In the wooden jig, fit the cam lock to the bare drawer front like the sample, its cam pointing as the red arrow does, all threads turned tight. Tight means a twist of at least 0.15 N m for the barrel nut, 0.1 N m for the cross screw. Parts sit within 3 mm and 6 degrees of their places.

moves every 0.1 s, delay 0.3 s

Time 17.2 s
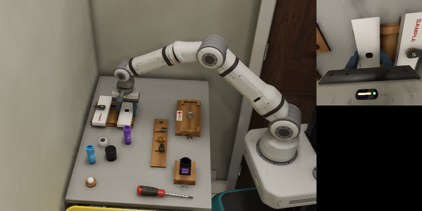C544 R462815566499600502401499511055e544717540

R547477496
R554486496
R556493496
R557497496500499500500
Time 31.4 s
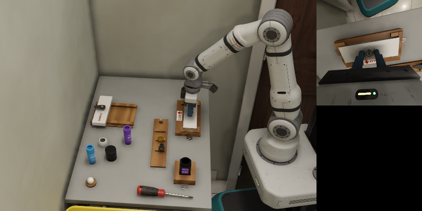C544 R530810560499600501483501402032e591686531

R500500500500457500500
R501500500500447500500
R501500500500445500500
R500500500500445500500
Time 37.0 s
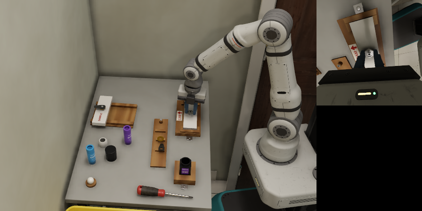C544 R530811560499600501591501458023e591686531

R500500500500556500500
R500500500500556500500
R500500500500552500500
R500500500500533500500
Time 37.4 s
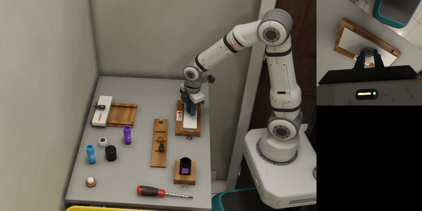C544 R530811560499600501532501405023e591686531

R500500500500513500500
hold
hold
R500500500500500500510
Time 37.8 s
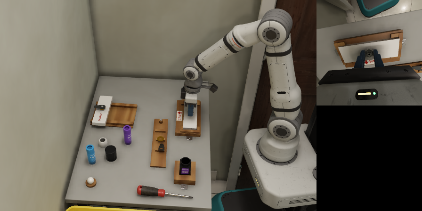C544 R530811560500600500483500401023e590686531

R500500500500500500509
hold
hold
R500500500500496500500
R500500500500477500500
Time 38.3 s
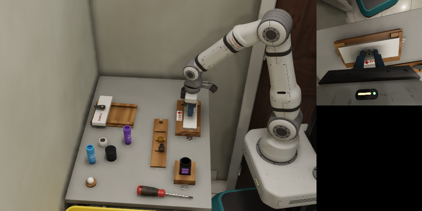C544 R530811560500600501483500401032e590686531

R500500500500457500500
R500500500500447500500
R500500500500445500500
R500500500500445500500
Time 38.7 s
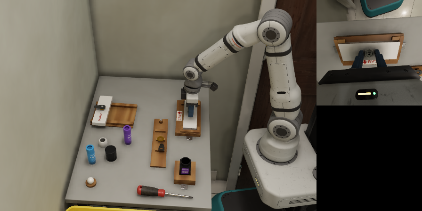C544 R530811560500600501514501401032e590687531

R500500500500445500500
R500500500500444500500
R500500500500444500500
R500499500500444500500
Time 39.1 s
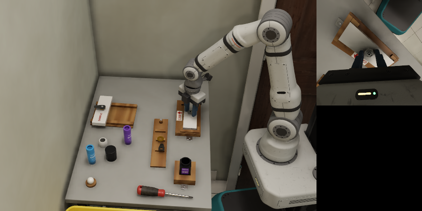C544 R530811560500600501581501441032e590687531

R500499500500445500500
R500500500500445500500
R500500500500445500500
R501500500500444500500
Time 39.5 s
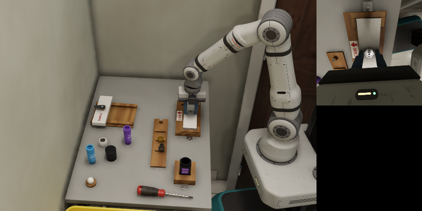C544 R530811560499600501598501518032e591686531

R501500500500444500500
R500500500500445500500
R500500500500445500500
R500500500500444500500
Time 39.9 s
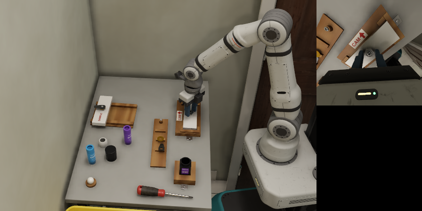C544 R530811560499600501555500583032e591686531

R500500500500444500500
R500500500501444500500
R500500500501445500500
R500499500500445500500
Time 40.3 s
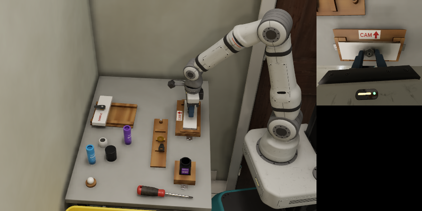C544 R530811560499600500478500598032e590686531

R500499500500445500500
R500500500500444500500
R500500500500444500500
R500500501500444500500
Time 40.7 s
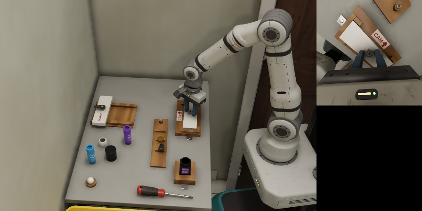C544 R530811560499600500415499552032e591686531

R500500500500448500500
R500500500500467500500
hold
hold
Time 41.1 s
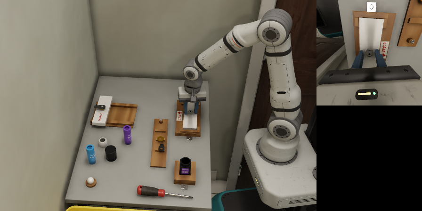C544 R530811560499600500403500476032e590687531

R500500500500500500468
hold
hold
hold
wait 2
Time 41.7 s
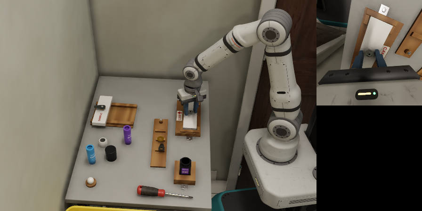C544 R530811560500600500406500465032e590687531

R500500500500504500500
R500500500500522500500
R500500500500543500500
R500500500500553500500
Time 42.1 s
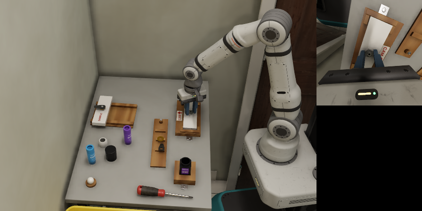C544 R530811560500600500406500467023e590687531

R500500500500555500500
R500500500500556500500
R500500500500556500500
R500500500500555500500
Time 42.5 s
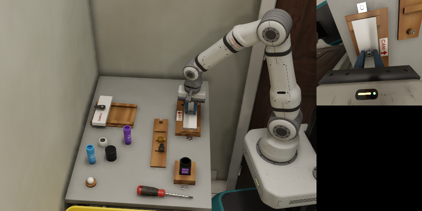C544 R530811560499600500406499535023e590687531

R500500500500555500500
R500500500500556500500
R500500500500556500500
R500500500500556500500
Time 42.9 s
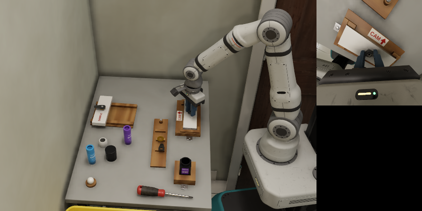C544 R530811560499600501460499592023e590687531

R500500500500555500500
R500500500500555500500
R500500500500556500500
R500500500500556500500
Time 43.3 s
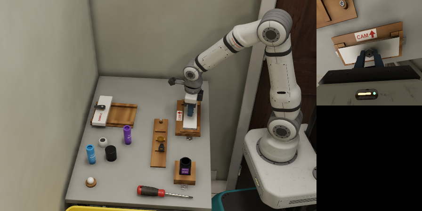C544 R530811560499600501539500592023e590687531

R500500500500556500500
R500500500500555500500
R500500500500555500500
R500500500500556501500
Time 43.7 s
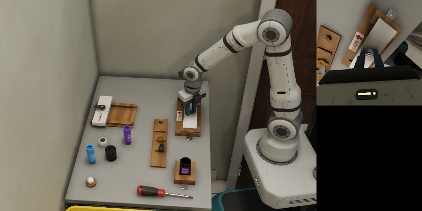C544 R530811560499600501593500536023e590687531

R500500500500556501500
R500500500500556500500
R500500500499555500500
R500500500500555500500
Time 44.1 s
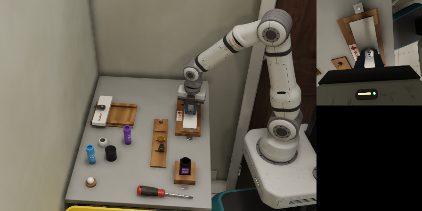C544 R530811560499600501591501458023e590686531

R501500500500556500500
R500500500500556500500
R500500500500552500500
R500500500500533500500
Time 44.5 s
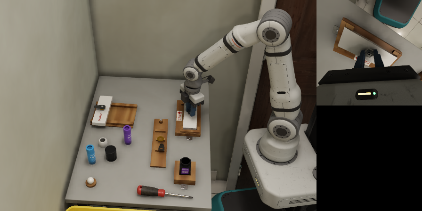C544 R530811560500600501532501405023e590687531

R500500500500513500500
hold
hold
R500500500500500501510
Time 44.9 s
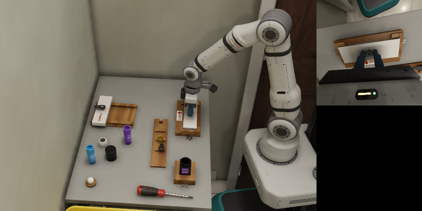C544 R530811560500600501483501401023e590687531

R500500500500500501509
hold
hold
R500499500500496500500
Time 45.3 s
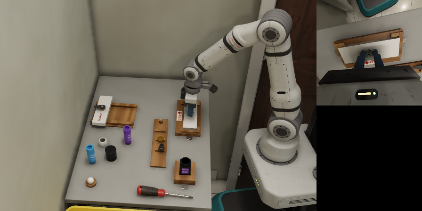C544 R530811560499600501483500402032e590687531

R500499500500477500500
R500500500500457500500
R500500500500447500500
R500500500501445500500
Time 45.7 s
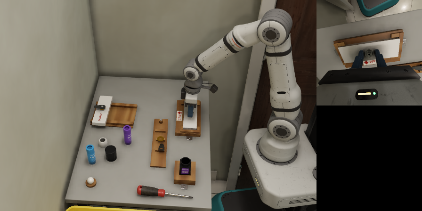C544 R530811560499600501496501400032e590686531

R500500500501445500500
R500500500500444500500
R500500500500444500500
R500500500500445500500
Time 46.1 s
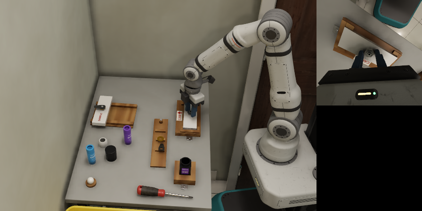C544 R530811560499600501567502426032e590686531

R500500500500445500500
R500500500500444500500
R501499500501444500500
R501499500501445500500
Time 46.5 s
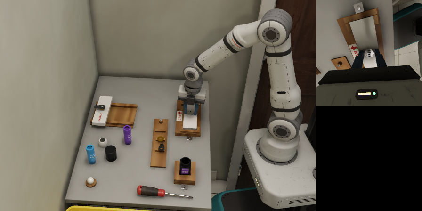C544 R530811560499600501600501497032e590687531

R500500500500445500500
R499500500500444499500
R500500500500444500500
R500500500500445500500
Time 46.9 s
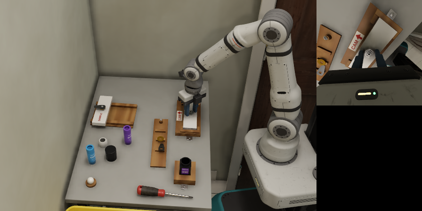C544 R530811560499600501571501570032e591686531

R500500500501445500500
R500500500501444500500
R501500500500444500500
R500499500500445500500
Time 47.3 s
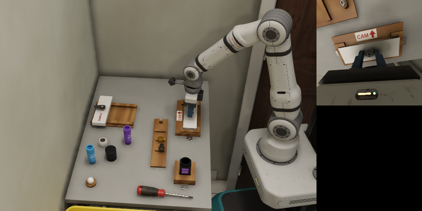C544 R530811560499600501499499600032e590687531

R500500500500445500500
R500500500500444500500
R500500500500444500500
R500499500501445500500
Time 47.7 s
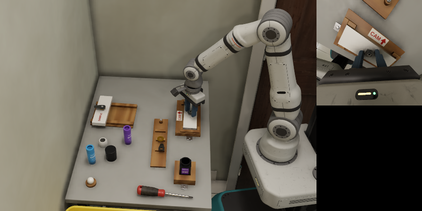C544 R530811560499600500427499568032e590687531

R500500500501445500500
R500500500500448500500
R500500500500466500500
hold
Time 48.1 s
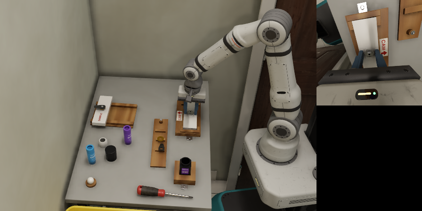C544 R530811560499600501400499495032e590687531

hold
R500500500500500500468
hold
hold
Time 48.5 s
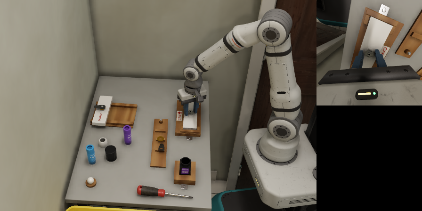C544 R530811560499600501406500465032e590687531

hold
R500500500500504500500
R500500500500523500500
R500500500500543500500
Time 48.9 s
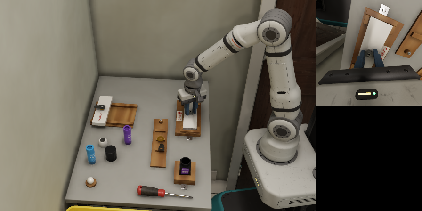C544 R530811560499600501406500465023e590687531

R500500500500553500500
R500500500499555500500
R500500500499556500500
R500500500500556500500
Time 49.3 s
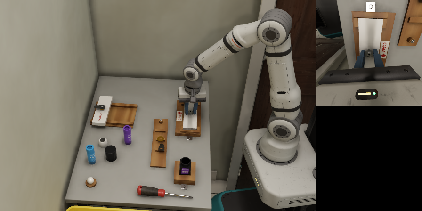C544 R530811560499600501401499515023e590687531

R500500500500555500500
R500500500500555500500
R500500500500556500500
R500500500500556500500
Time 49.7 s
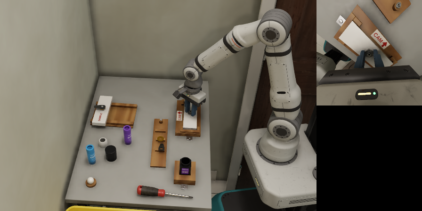C544 R530811560499600501443499582023e590687531

R500500500500556500500
R500500500500555500500
R500500500500555500500
R500500500500556501500
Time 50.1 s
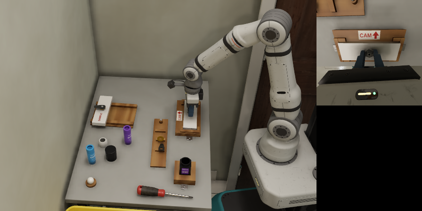C544 R530811560499600501520499598023e590687531

R500500500500556501500
R500500500500556500500
R500500500500555500500
R500500500500555500500
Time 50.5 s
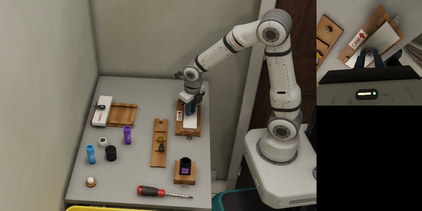C544 R530811560499600501584500554023e590687531

R500500500500556501500
R500500500500556500500
R500500500500556500500
R500500500500555500500
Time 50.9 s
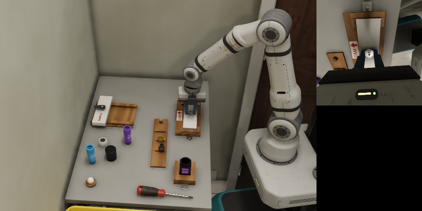C544 R530811560499600501597501477023e590687531

R500500500500555501500
R500500500500556500500
R500500500500556500500
R500500500500552500500
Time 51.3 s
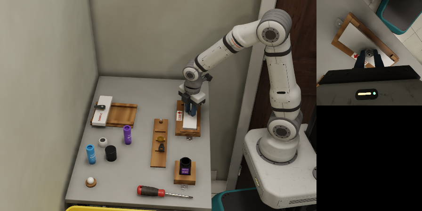C544 R530811560499600501551501414023e590687531

R500500500500533500500
R500500500500513500500
hold
hold
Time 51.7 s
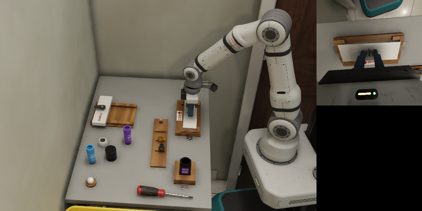C544 R530811560499600501485500401023e590687531

R500500500500500500510
R500500500500500500509
hold
hold
R500500500500496500500
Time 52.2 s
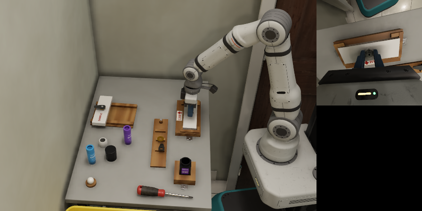C544 R530811560500600501483500402026e590687531

R500499500500477500500
R500499500500457500500
R500500500500447500500
R500500500500445500500
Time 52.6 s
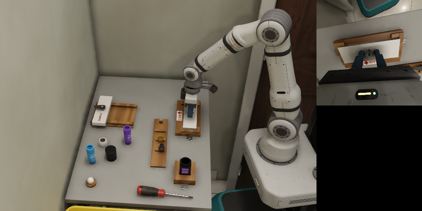C544 R530811560500600501496501400032e590687531

R500500500500445500500
R500500500500445500500
R500500500500444500500
R500500500500444500500
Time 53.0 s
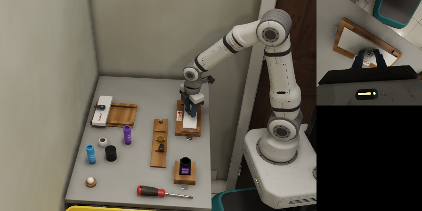C544 R530811560499600501567501426032e590687531

R500500500500444500500
R500500500500445500500
R500500500500445500500
R501499500500445500500
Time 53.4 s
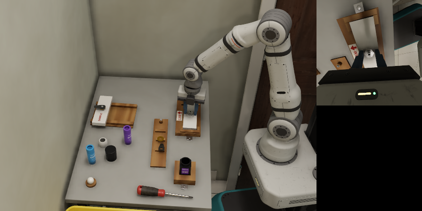C544 R530811560499600501600501498032e590687531

R501499500500444500500
R500500500500444500500
R500500500500444500500
R500500501500445500500
